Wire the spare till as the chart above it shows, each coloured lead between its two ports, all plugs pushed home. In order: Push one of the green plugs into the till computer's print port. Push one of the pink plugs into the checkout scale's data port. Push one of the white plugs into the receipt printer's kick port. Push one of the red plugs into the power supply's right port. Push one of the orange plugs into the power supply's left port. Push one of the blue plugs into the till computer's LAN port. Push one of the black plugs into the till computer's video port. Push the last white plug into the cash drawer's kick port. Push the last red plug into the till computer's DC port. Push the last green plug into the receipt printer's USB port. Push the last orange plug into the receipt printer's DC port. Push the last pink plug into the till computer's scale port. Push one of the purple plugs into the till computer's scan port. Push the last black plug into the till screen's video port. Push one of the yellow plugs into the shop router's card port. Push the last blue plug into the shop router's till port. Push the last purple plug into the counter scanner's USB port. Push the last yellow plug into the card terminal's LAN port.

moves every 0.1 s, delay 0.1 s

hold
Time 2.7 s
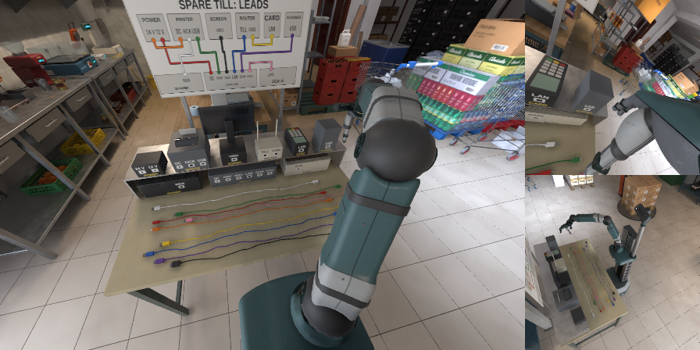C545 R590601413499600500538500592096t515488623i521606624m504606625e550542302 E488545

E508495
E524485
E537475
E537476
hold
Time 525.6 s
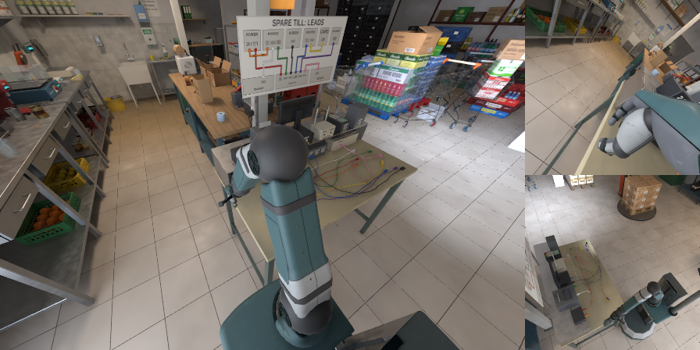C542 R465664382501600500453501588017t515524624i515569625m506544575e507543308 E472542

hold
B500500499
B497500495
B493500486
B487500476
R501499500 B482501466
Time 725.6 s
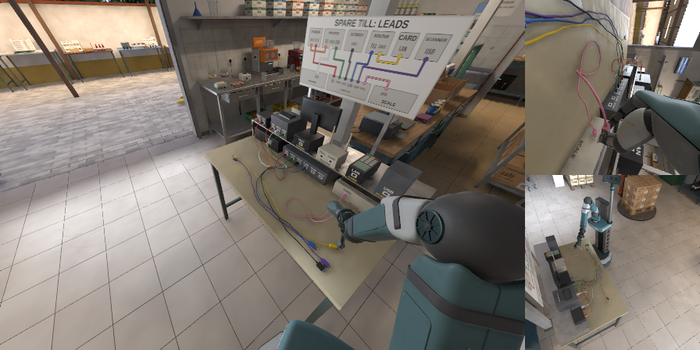C542 R587658368563564544445497583000t517533624i516559626m505538570e562547275 E532542

R472500545499495503500
R474506545500495502500
R477512545500496501500
R478516544500496501500
R479520543500496500500
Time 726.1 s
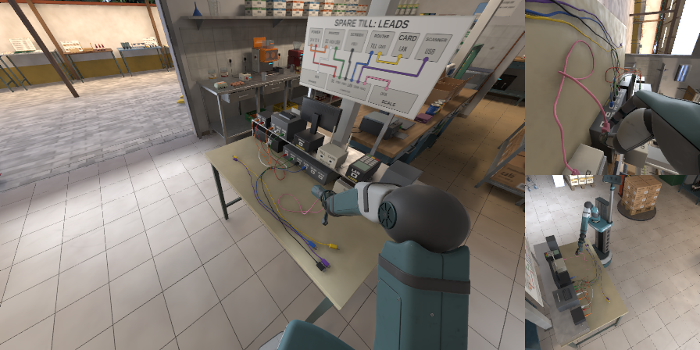C542 R574660392557567547439497579000t517533624i516559626m505538570e559555286 E532542

R480522543501496500500
R483523544501497500500
R485522544501497499500
R491522544
R497520543500499499500
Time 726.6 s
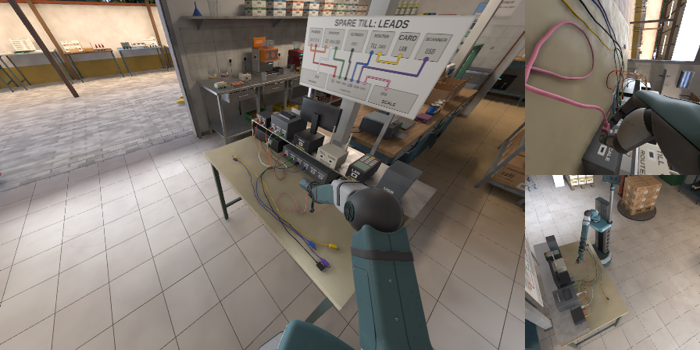C542 R566671415555567551434497575000t517533624i517559626m505538570e556573302 E532542

R506516536500500499500
R512510528
R514506520501501499500
R514504514501501499500
R511503510
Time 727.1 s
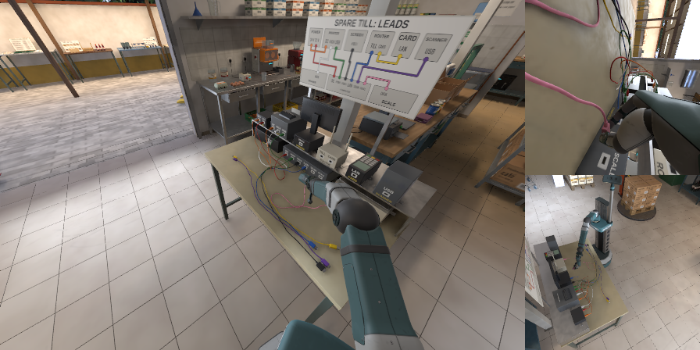C542 R571677431556566550435498576000t517533624i516559626m505538570e557592310 E532542

R508502507500501499500
R504501504
hold
hold
hold
hold
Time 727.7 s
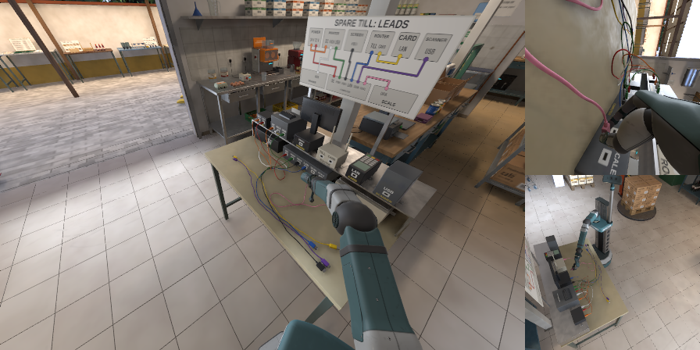C542 R574678434557565550435499576000t517533624i516559626m505538570e559596312 E532542

R511499503502502501500
R520499507503504501500
R520500508
R514500508
R509499506500501500500
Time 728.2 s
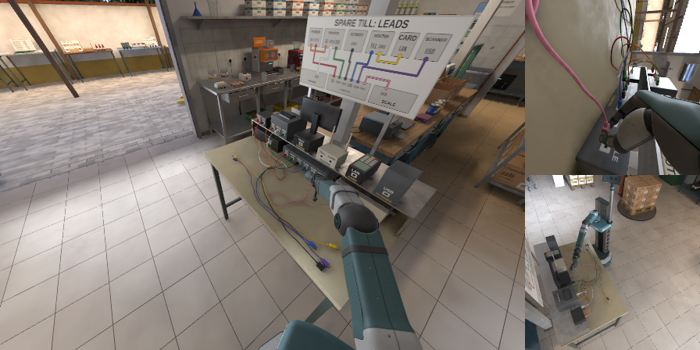C542 R580678436558565549438496578000t517533624i516559626m505538570e561599312 E532542

R506500504
R505500504
R504500503500500499500
R504500502
R504500502
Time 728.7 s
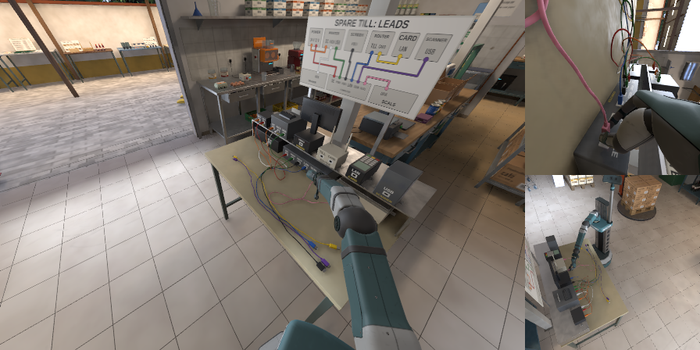C542 R583678439559564548439497579000t518533624i517559626m505538570e562603313 E532542

hold
R503500501
hold
hold
hold
R507500502498500500500
